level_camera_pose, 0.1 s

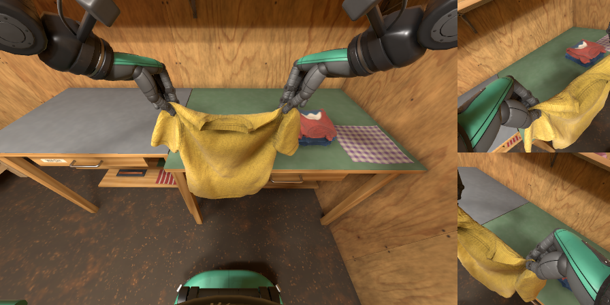R 130 182 309, -31 95 2, -25 -10 96, 0, tips 16 41 124, 21 53 127, 3 47 125, -12 47 122, -28 49 109. L -128 188 310, 32 95 1, -25 9 -96, 0, tips 16 -40 124, 23 -51 126, 2 -50 125, -13 -47 122, -28 -49 110. Base. Head 0 40. Camera 1295, 0 74 68, 100 0 0
R532546327469595502475490596000t500500500i500500500m500500500r500500500l500500500 L468547328532595501475509404000t500500500i500500500m500500500r500500500l500500500 B500500500 E500500

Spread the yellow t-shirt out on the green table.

Rt503531484i497478490m502492496 L468546327531595501474509404000t503470484i496520490m502509495
